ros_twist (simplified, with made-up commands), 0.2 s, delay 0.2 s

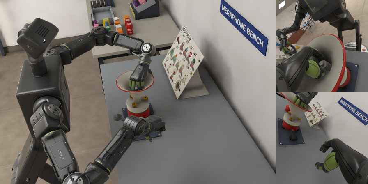R 451 -219 203, 14 15 -98, 70 69 21, 44, tips 15 17 124, 24 76 125, 7 77 125, -10 40 66, -21 39 59. L 436 152 176, -9 -10 -99, 65 75 -14, 25, tips 15 -25 124, 24 -65 125, 6 -65 125, -10 -42 56, -22 -41 51. Base. Camera 288 -1204 1163, 9 80 -59, 98 -18 -8

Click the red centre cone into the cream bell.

right_twist: {linear: {x: 0.000, y: 0.000, z: 0.000}, angular: {x: 0.00, y: 0.00, z: 0.00}}
right_gripper: {position: 0.045}
right_thumb: {thumb_x: 0.000, thumb_y: 0.000, thumb_z: 0.000}
right_index: {index_x: 0.000, index_y: 0.000, index_z: 0.000}
right_middle: {middle_x: 0.000, middle_y: 0.000, middle_z: 0.000}
right_ring: {ring_x: 0.000, ring_y: 0.000, ring_z: 0.000}
right_little: {little_x: 0.000, little_y: 0.000, little_z: 0.000}
left_twist: {linear: {x: -0.001, y: 0.004, z: 0.000}, angular: {x: -0.02, y: -0.01, z: -0.84}}
left_gripper: {position: 0.010}
left_thumb: {thumb_x: 0.000, thumb_y: 0.000, thumb_z: 0.000}
left_index: {index_x: 0.000, index_y: 0.000, index_z: 0.000}
left_middle: {middle_x: 0.000, middle_y: 0.000, middle_z: 0.000}
left_ring: {ring_x: 0.000, ring_y: 0.000, ring_z: 0.000}
left_little: {little_x: 0.000, little_y: 0.000, little_z: 0.000}
cmd_vel: {linear: {x: 0.000, y: 0.000}, angular: {z: 0.00}}
